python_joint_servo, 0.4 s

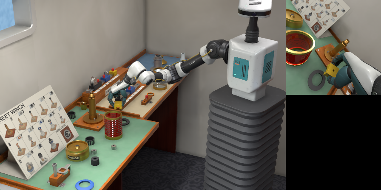R joints 9 51 109 23 -89 56, 450 -507 110, 0 0 -100, 70 -72 0, 32, tips 15 23 124, 24 69 125, 7 69 125, -10 43 56, -22 42 51. Torso joints 364. Base. Camera 1836 1018 1113, -65 -63 -42, -70 72 0
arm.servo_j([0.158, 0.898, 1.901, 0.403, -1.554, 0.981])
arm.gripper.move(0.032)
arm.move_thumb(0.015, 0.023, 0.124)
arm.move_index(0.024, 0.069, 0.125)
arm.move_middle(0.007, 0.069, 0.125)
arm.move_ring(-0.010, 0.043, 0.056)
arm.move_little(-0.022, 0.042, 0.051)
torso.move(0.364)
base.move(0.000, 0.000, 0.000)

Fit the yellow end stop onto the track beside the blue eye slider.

arm.servo_j([0.140, 0.920, 1.916, 0.417, -1.547, 1.002])
arm.gripper.move(0.017)
arm.move_thumb(0.018, 0.054, 0.113)
arm.move_index(0.022, 0.053, 0.120)
arm.move_middle(0.006, 0.054, 0.119)
arm.move_little(-0.021, 0.042, 0.052)
base.move(-0.011, 0.004, -0.046)
